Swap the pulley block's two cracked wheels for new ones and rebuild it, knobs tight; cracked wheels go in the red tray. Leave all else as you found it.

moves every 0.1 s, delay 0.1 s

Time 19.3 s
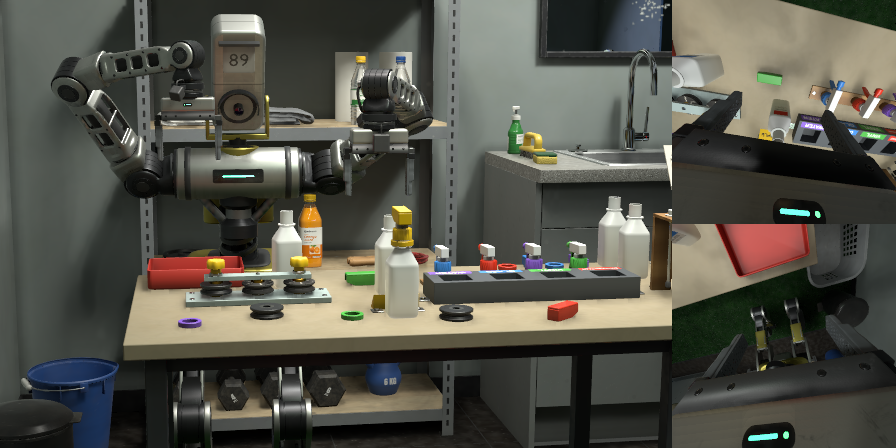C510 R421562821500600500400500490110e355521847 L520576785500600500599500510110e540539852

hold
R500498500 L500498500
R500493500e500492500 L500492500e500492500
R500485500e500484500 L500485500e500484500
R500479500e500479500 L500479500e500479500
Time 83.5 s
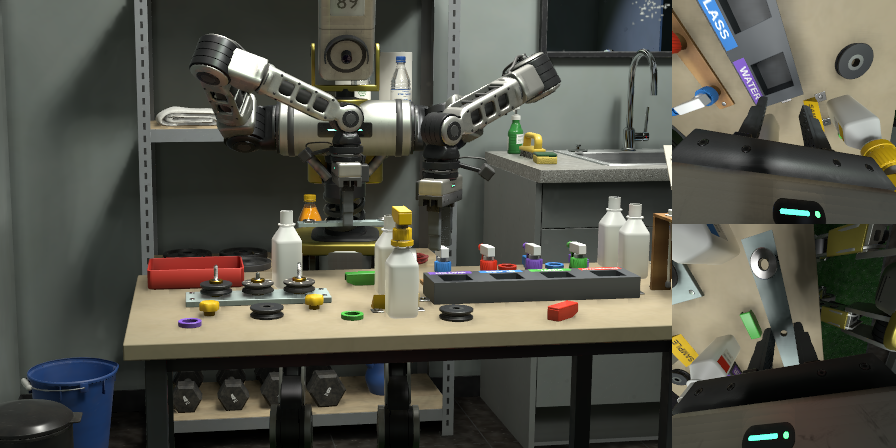C510 R504594800500600500487500599028e439509786 L548595745500600500457501410045e598518792

R500499500
hold
R500500500
R500509500
R500519500
R500524500
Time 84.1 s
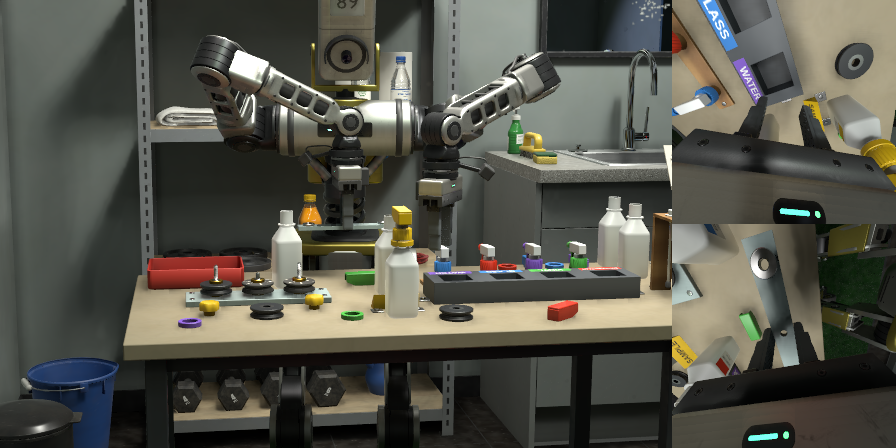C510 R504596799500600500487500599028e440510785 L548595745500600500457501410045e598518792

R500525500
R499524500
R500524501e511510495
R500524500e512509496
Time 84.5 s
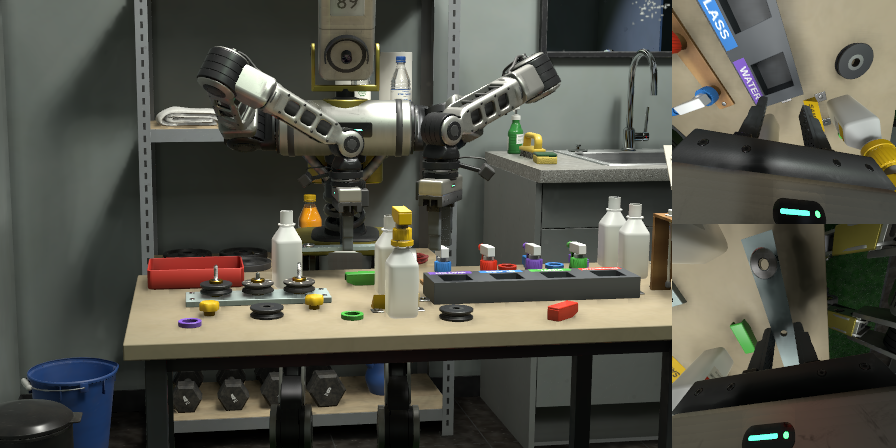C510 R504607800500600500487500599028e444516782 L548595745500600500457501410045e598518792

R500523500
R500519500
R500515500
R500509500
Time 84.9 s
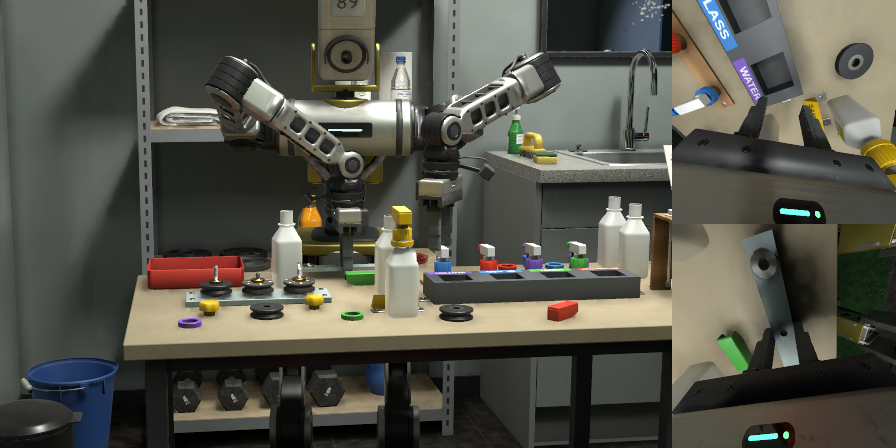C510 R504618800500600500487500599028e449521780 L548595745500600500457501410045e598518792

R500504500500500500518
R500501500
hold
hold
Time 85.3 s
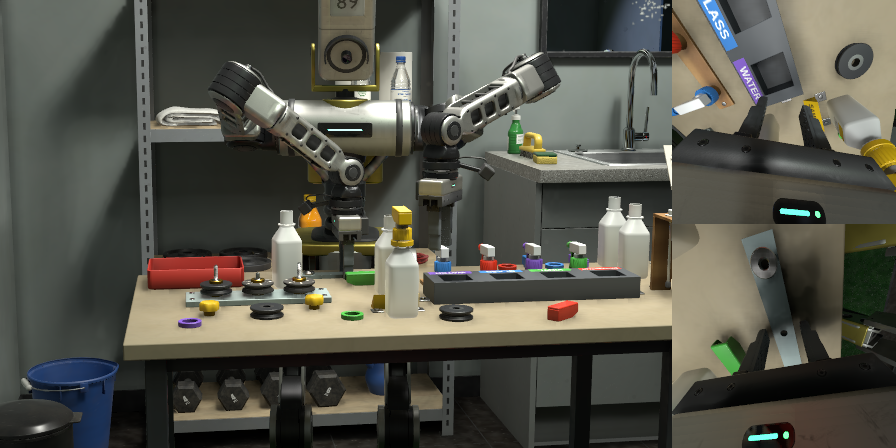C510 R504620800500600500487500599046e450522779 L548595745500600500457500410045e598518792

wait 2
L500495500
L500488500
L500480500
L500473500
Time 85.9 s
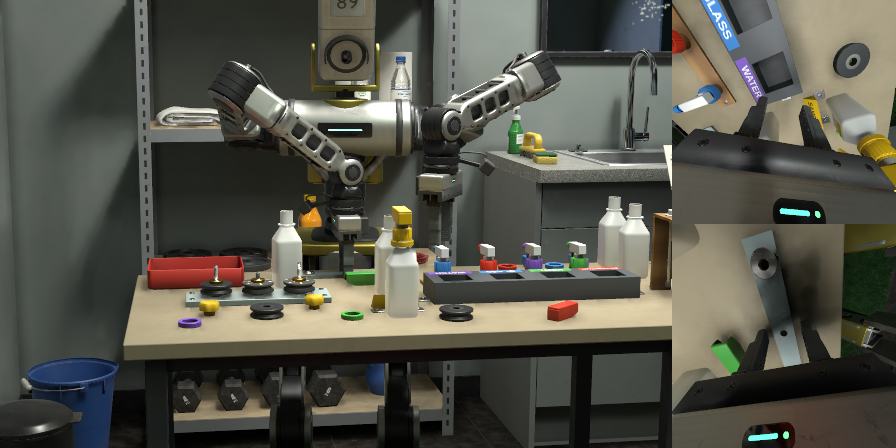C510 R504620800500600500487500599046e449522779 L548592745500600500457501410045e598517792

L500468500
L500466500
L500467499
L498469500
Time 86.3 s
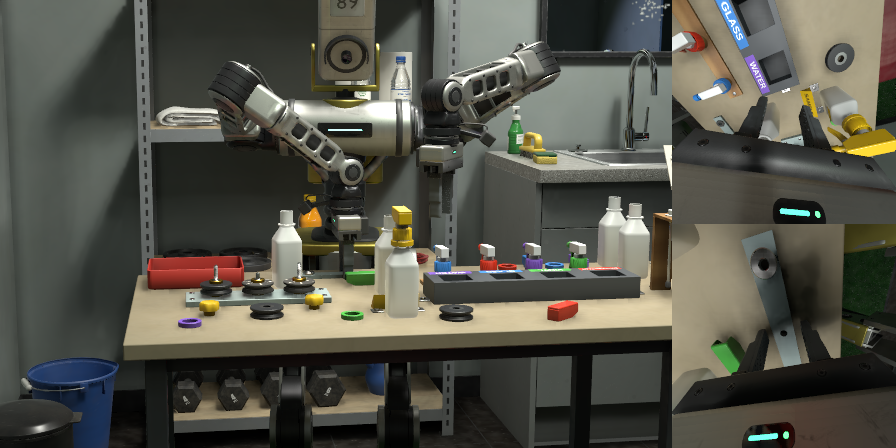C510 R504620800500600500487500599046e449522779 L548578745500600500457500410045e598513795

L488475501
L477482501
L464487501
L454491502
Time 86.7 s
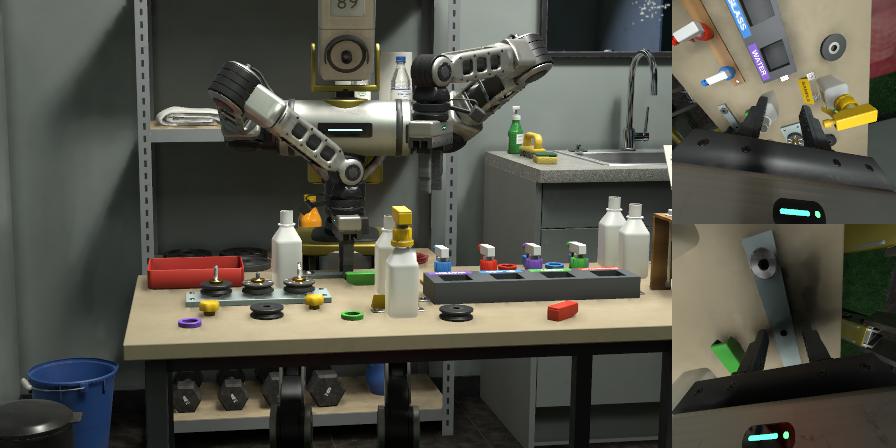C510 R504620800500600500487500599046e449522779 L541568745500600500457500409045e594509795

L449495503
L449496502
L449498502
L449500502
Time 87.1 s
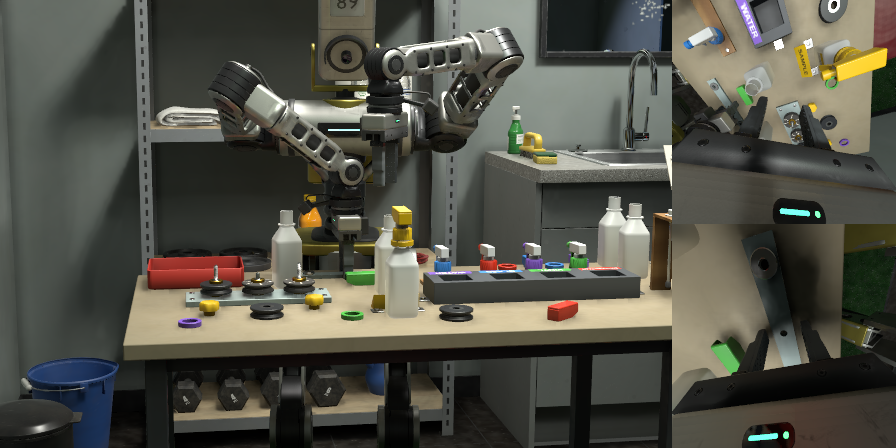C510 R504620800500600500487500599046e450522779 L519566746501600500457501410045e579506790

L448501502
L448502502
L450505503
L453507503
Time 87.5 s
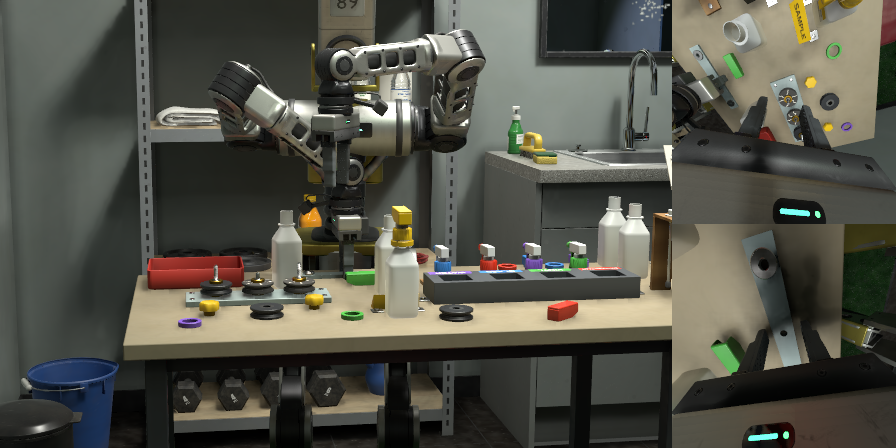C510 R504620800500600500487500599046e450522779 L496566747501600501457501410045e559507786

L462510502
L473514501
L487519500
L497524499
